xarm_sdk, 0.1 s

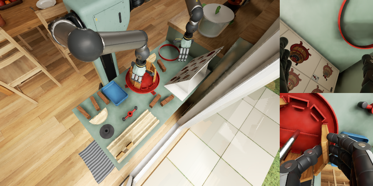R 387 -28 186, -4 -7 -100, 31 -95 6, 7, tips 0 -15 145, 23 10 147, 0 10 146, -23 10 146. L 425 422 135, 0 1 -100, -67 74 0, 126, tips 0 76 145, 23 -74 147, 0 -74 147, -23 -74 147. Base. Camera 722 -365 912, -31 33 -89, 70 71 2
right.set_servo_cartesian([386.7, -28.0, 186.2, 176.7, 3.2, 17.9])
right.set_gripper_position(46)
right.move_thumb(0.0, -14.6, 144.5)
right.move_index(23.0, 9.8, 146.6)
right.move_middle(0.0, 9.9, 146.3)
right.move_ring(-23.0, 9.7, 146.5)
left.set_servo_cartesian([424.9, 421.7, 135.0, 179.9, 0.4, -138.1])
left.set_gripper_position(850)
left.move_thumb(0.0, 75.7, 144.9)
left.move_index(23.0, -74.0, 146.6)
left.move_middle(0.0, -74.0, 146.6)
left.move_ring(-23.0, -74.0, 146.6)
base.move(0.0, 0.0, 0.0)

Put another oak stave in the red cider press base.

right.set_servo_cartesian([383.4, -29.3, 183.5, 176.6, 1.8, 17.9])
right.set_gripper_position(0)
right.move_thumb(0.0, -6.6, 141.1)
right.move_index(23.0, 5.5, 144.9)
right.move_middle(0.0, 6.9, 144.9)
right.move_ring(-23.0, 5.8, 144.9)
left.set_servo_cartesian([425.0, 421.5, 135.0, 179.9, 0.4, -138.1])
base.move(0.1, 0.1, 0.0)
